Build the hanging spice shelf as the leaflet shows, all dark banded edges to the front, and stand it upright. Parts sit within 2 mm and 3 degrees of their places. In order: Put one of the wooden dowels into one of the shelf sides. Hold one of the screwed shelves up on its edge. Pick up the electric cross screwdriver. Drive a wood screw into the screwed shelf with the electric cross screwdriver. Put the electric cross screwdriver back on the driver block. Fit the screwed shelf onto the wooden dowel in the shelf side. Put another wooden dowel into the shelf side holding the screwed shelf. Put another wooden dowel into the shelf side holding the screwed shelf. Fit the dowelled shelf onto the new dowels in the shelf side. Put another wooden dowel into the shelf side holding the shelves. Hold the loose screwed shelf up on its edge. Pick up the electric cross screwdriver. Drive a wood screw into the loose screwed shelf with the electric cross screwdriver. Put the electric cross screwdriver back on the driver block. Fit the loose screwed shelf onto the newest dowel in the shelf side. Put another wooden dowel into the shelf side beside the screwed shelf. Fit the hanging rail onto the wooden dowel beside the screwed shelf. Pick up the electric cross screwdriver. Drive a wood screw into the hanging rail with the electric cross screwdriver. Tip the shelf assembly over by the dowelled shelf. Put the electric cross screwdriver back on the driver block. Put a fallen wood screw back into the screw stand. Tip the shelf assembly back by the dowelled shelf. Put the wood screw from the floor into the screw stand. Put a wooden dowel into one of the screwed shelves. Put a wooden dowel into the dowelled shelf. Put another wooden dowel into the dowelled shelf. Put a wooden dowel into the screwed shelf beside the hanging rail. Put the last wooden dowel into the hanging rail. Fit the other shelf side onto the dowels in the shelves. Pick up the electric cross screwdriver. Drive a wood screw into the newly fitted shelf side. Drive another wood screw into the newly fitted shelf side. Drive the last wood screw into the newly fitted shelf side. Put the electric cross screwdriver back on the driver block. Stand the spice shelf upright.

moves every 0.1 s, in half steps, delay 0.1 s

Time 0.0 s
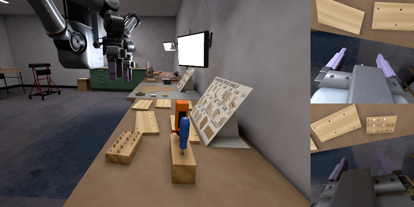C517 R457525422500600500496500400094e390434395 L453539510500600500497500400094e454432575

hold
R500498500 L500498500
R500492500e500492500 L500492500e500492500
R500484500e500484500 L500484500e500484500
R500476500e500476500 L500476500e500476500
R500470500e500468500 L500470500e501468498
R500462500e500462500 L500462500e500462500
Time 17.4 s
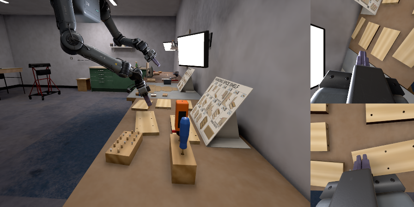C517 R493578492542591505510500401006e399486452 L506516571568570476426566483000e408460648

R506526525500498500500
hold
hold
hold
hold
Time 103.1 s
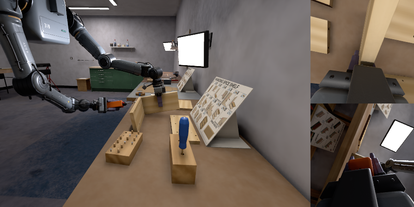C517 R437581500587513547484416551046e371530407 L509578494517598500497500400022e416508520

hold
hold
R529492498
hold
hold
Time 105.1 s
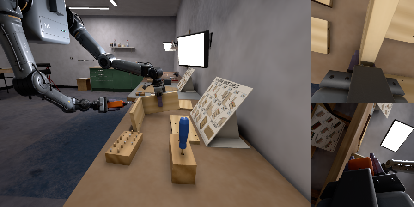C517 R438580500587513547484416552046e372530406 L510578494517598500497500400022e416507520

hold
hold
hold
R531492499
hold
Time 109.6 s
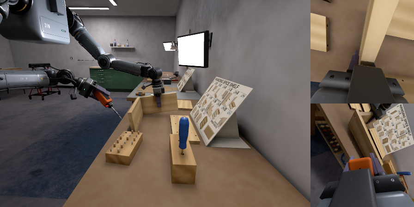C517 R436554449579556526562430464046e362518358 L507579494515599500497500400022e415508520

R546470440522522519500
R558472441521524516500 L504500500
R568474439519524516500 L509500500
R577476439519526516500 L515498501
R578478442516524512500 L518496500
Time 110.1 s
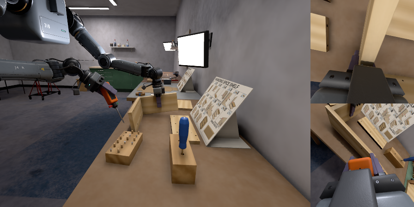C517 R452547432574564520560450438046e370507343 L508579494514599500497500400022e417507520

R550486464508516506500 L515494501
R515494487
hold
hold
R540492477507510503500 L496488500499502488500
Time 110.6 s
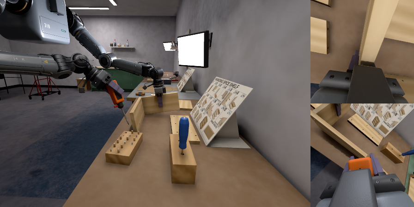C517 R458545427574565517557454432046e372504341 L510579494516599500497500400022e417506520

R577484454514522509500 L490478502499502479500
R590478440515526511500e522510515 L488474503498502475500
R587480441515526511500e528524531 L487472505498502472500
R585480441513526510500e535530543 L487470505499502469500
R586480443513526510500e545530550 L489468506498500466500
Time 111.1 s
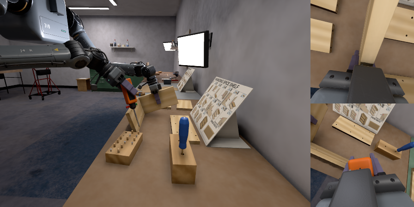C517 R481540412571570510543469415046e378508346 L506572495538592499496500400022e402518529

R588480444515526511500e557522553 L489468506497500463500
R588480444515526511500 L487468505498500462500
R586480443513526510500 L483472503499502464500
R585480445513526510500 L481476502498502466500
R586480443513526510500 L481478502499502464500
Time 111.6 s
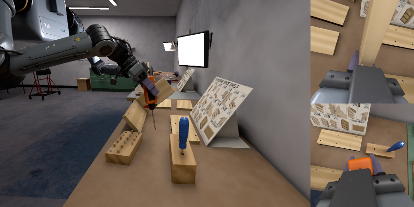C517 R505535397565576503522485404046e396510359 L501564496568574498496500400022e391520550

R586478443513526510500 L480480504499502464500
R585480445513526510500 L478486505498502466500e487486547
R582486448511526510500 L478488505498500466500e487490532
R567506456508520506500 L480492506499500464500
R548526467506514505500 L478494505499500464500
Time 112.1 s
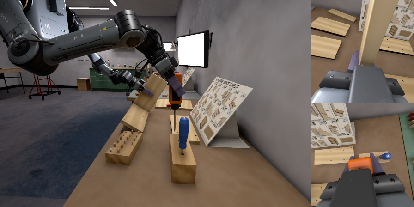C517 R527533383557582499500498400046e415500367 L495559497589545496496500400022e386517561

R525524481504508502500 L473498505500500467500
L473502505499500469500
L471504504499500469500
L470506503499498469500
R501498498 L471508504500498471500
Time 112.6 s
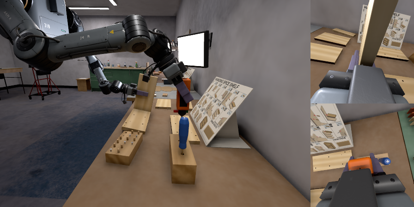C517 R530536380557582498497500400046e416499367 L486559498599512496496500400022e379522557

L475508502499500478500
L487506500500500491500
L498502499
hold
L501502498501500503500
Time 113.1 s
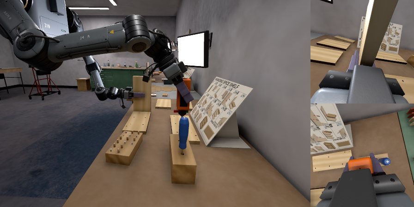C517 R530536380557582498497499400046e416499367 L483560498600501496496500400022e376524554

Le507498503
hold
hold
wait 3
R502496501
hold
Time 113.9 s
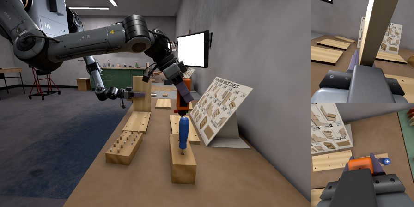C517 R530536380557582498497499400046e416499367 L483560498600501496496500400022e377523554

hold
hold
R499504497 L501502498501500503523
R497512496
R495514496
R495514496
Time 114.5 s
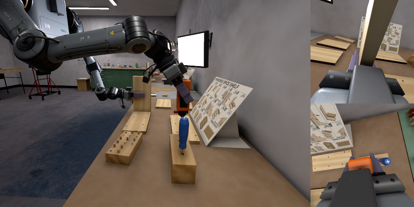C517 R530538380557582498497500400046e415500367 L483560498600501496496500400032e377523554

R496514498 L502500501
R500514500
R502512501
R500512500 L496498500
R500512500 L471498502
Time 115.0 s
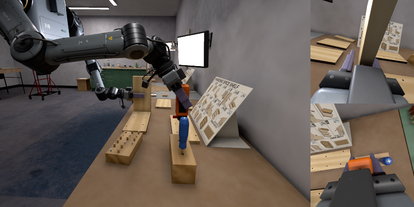C517 R529542380556583498497499400046e414501366 L483561498600502496496500400045e377523554

R500512500 L444500502
R500508500 L433500502
L433498502
L433496502e468498516
L437498502
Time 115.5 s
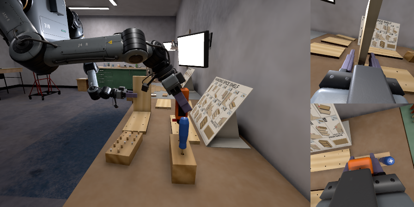C517 R529545380557582498497499400046e414501366 L467560499600502496496500400045e367523559

L462498502
hold
hold
hold
hold
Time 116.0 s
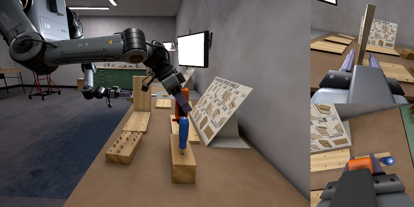C517 R529544380557582498497499400046e414501366 L460560499600502496496500400045e365523560

hold
R500516500 L483460503511506501460
R500534500 L464420505522512501460
R499542502 L457406511525514503460
R500540500 L459406507525514503500e499450572
R501528498 L466410506526516501468
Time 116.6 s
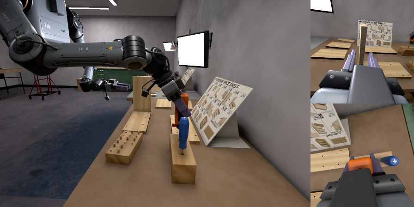C517 R529552380557582498497499400046e413502367 L452544501599505488487515402025e363514576

R501516498 L474420508530518501500
R500508500 L489438510532518502500
R502502501500500500524 L503458508532518502500
L518478508530518501500
L526492510530518501500
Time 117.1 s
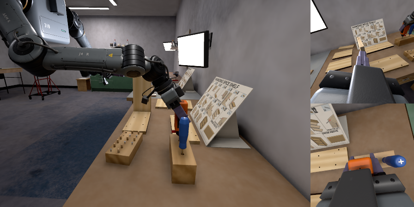C517 R529556380557582498497499400046e413503367 L448527503596513475471542414000e366499591

L530498512531518504500
R498502499 L530502512531518504500
L532504513531518504500
L536504513531518504500
L544500514531518504500
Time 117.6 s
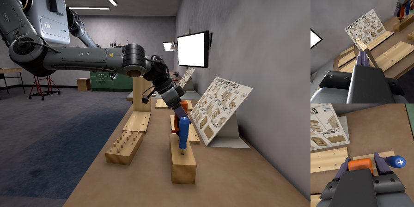C517 R529556379557582498497499400070e413503367 L457527506590525465457564436000e371485599

R496496500 L553496514531518504500
R479470501 L567492514531518504500
R462442502 L579492515531518504500
R451434501 L591488514531518504500e548470501
R444442502501502503460 L597484515529516505500e559476492
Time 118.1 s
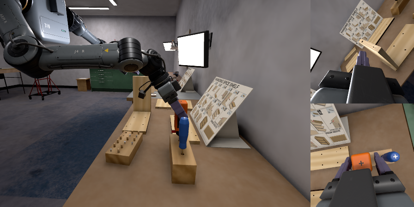C517 R524547380557582498497499400070e408505364 L475525510583539460447578466000e381476601

R430480509502504505460e467522495 L599480515527516504500
R417520516501506507460 L591484514524514505500
R408546521500506509500 L553492509516508503500
R408552523502506510460 L516498503
R408554521502508510500
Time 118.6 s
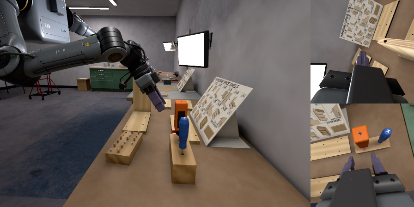C517 R503548384553585496493500400038e394514364 L497522513577549460443581489000e392473598

R410554522500508509500
R412552523500506509500
R412552523500506509500
R417554521500506509500
R424556520500506509500
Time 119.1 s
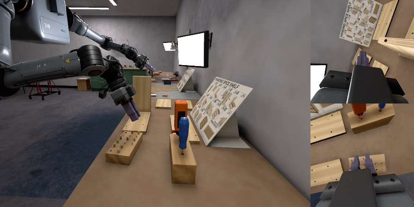C517 R478562390545589493486500401020e375520364 L496522513577549460443581489000e392474598

R445558514502506505500
R463558509501504503500
R481536502
hold
hold
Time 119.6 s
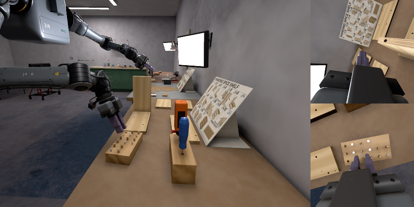C517 R467575393542591492482500402020e368518358 L496522513577549460443581488000e392474598

R500500500
hold
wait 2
R501520503
R501538503502500501500
R500536500
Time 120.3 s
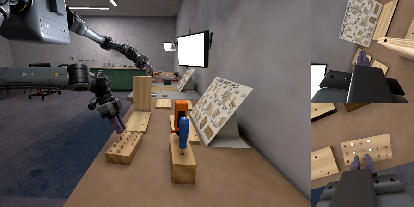C517 R467578393541591493482500402020e368518357 L496522513577549460443581488000e392474598

R501528498
R500516500
hold
hold
R500500500500500500480
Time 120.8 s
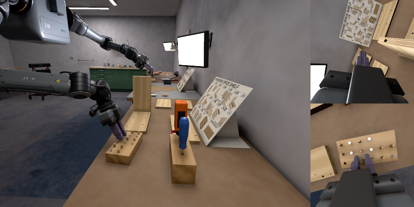C517 R467583393541591493482501402020e368517356 L496522513577549460443581488000e392474598

hold
hold
hold
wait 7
R498500499
hold
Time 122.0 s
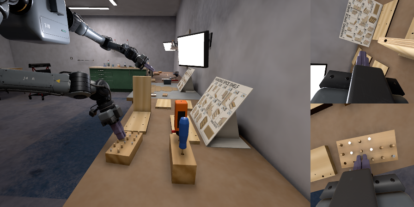C517 R467583393541591493482501402006e368517356 L496522513577549460443581488000e392474598

hold
hold
R500480500e503500499
R502462505
R509464528499498502500
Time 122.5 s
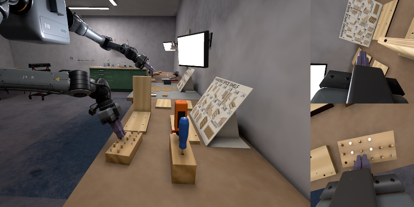C517 R467579393542591493482501402006e368517356 L496522513577549460443581488000e392474598

R516476560499496502500
R523488584500496500500
R525496593500496500500
R526500596498494499500
R526500596
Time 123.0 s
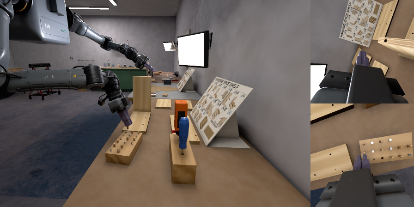C517 R473576415541591494487500401006e379522369 L496522513577549460443581488000e392474598

R526500596500494500500
R525500598
R525498598501494498500
R524498595501494498500e557490549
R524500595500494500500e558486556
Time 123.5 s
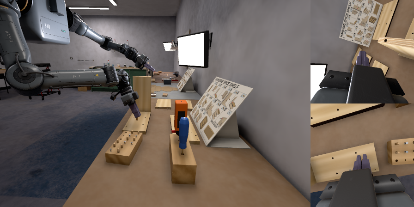C517 R480576442542591496491500400006e394521382 L496522513577549460443581488000e392474598

R526500596
R524502595500496500500
R523508588500494500500
R519524568
R513536548503498499500
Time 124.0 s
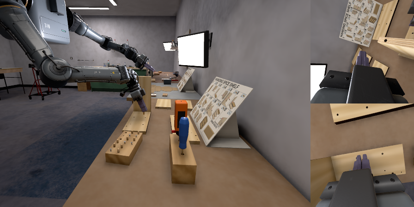C517 R487578466542591497496499400006e407517400 L496522513577549460443581488000e392474598

R505528522
hold
R500500500
hold
R500500500
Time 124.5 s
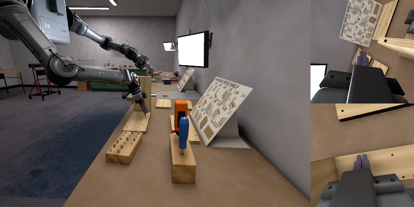C517 R487582469542591498496500400006e408516402 L496522513577549460443581488000e392474598

hold
hold
hold
R498506499
R497512501
R497514501
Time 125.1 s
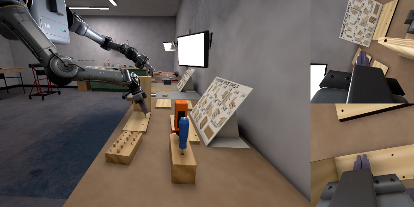C517 R487583469542591498496500400006e408516402 L496522513577549460443581488000e392474598

R499510502
R502510501
R501512498
R500514500
R499520497
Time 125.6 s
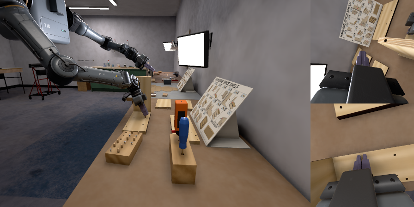C517 R487586469542591499496500400006e409515403 L496522513577549460443581488000e392473598

R498522499
R499524497
R499522497
hold
hold
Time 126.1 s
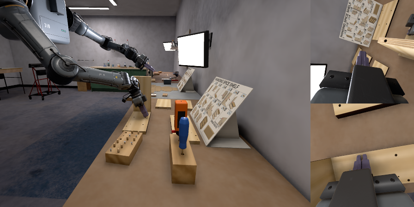C517 R487587469542591498496500400006e409515403 L496522513577549460443581488000e392474598

R498510499
R498502499498498499514
R500500500
R500500500500500500500
hold
hold
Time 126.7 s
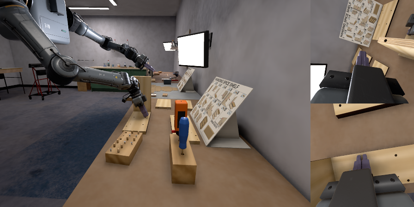C517 R487587469543590498496500400015e409515403 L496522513577549460443581488000e392474598

hold
R498496499
R497472496
R497450488
R491454454499502502500e482512458
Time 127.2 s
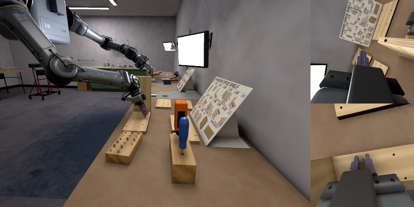C517 R487581468543590498496500400020e407516400 L496522513577549460443581489000e392473598

R481474418499504502500e466516436
R475486398500506500500e453518427
R473488397500506500500e447516429
R476488400500504500500
R476488400500504500500
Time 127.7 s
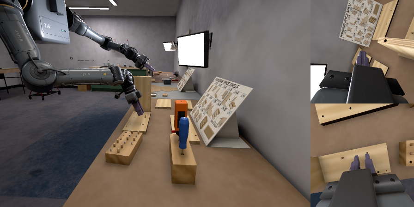C517 R480576443542591497492500400020e395521382 L496522513577549460443581489000e392473598

R475490398499506502500
R476490400
R476490400498504499500
R476488400498506499500e446500459
R477488399500506500500e449500467
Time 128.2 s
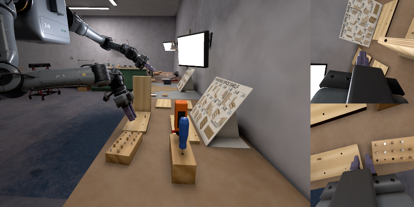C517 R473572415542591494488499401020e378522370 L496522513577549460443581489000e392473598

R476488400500506500500e450498474
R475490402e452496475
R477496408500504500500e458490472
R481516423500504500500
R486534445499504502500
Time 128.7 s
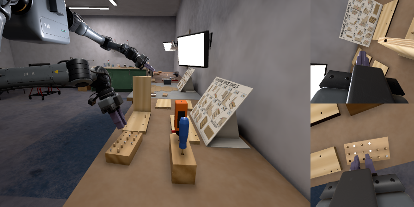C517 R467572390542590493484500401020e366520361 L496522513577549460443581488000e392473598

R494526471 L500500500
R499508493
hold
hold
hold
hold
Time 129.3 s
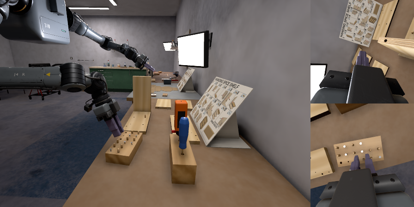C517 R466575386541591492483499401020e364519358 L496522513577549460443581488000e392473598

hold
R498520499501500498500
R498538499
R498538499
R500528500
R499514502
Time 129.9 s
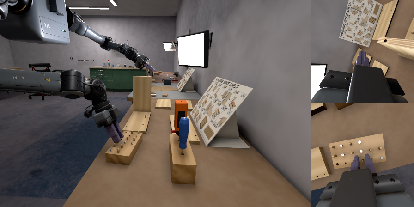C517 R466582386542591493483500402020e364517355 L496522513577549460443581488000e392473598

hold
R500500500
R501500498500500500480
hold
R500500500
hold
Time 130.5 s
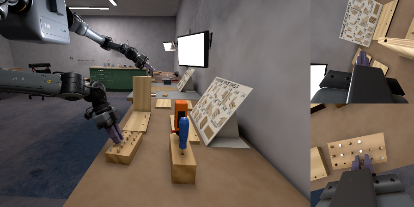C517 R466583386542591493483500401007e364517355 L496522513577549460443581488000e392473598

hold
hold
hold
hold
hold
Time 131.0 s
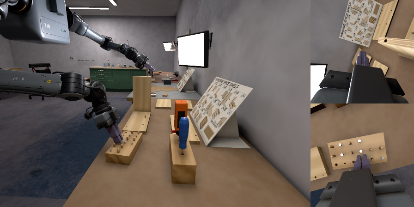C517 R466583386542591493483500401006e364517355 L496522513577549460443581488000e392473598

hold
R500480500
R499460506
R501464536500498500500
R504478571e519518531
